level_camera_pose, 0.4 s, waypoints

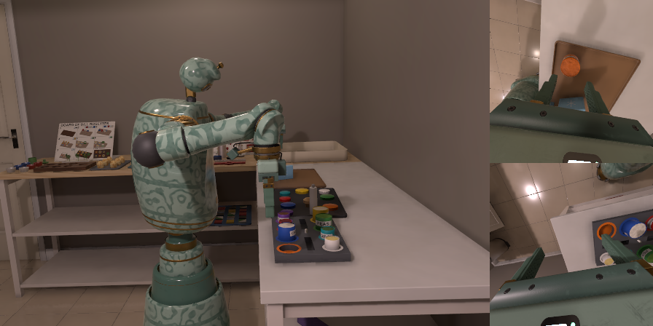R 48 298 988, 1 100 0, 1 0 100, 110. L 153 337 2217, -1 100 0, 100 1 -4, 53. Base. Camera 490, -1 19 98, 100 4 0
R512574497501600500501500600110 L538584804499600500600501496053 B500500500

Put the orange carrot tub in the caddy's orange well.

L538600804499600500600501496068
